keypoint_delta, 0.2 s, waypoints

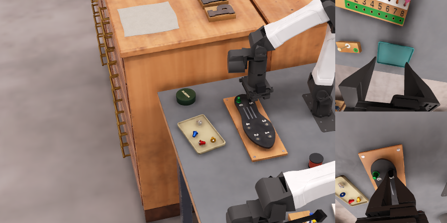R 208 1219 1460, -1 100 0, 97 1 23, 12. L 207 1160 780, -1 100 4, 20 4 -98, 75. Camera 2048, -4 66 75, 100 6 0

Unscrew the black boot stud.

R500500500511500499489500501 L500500500
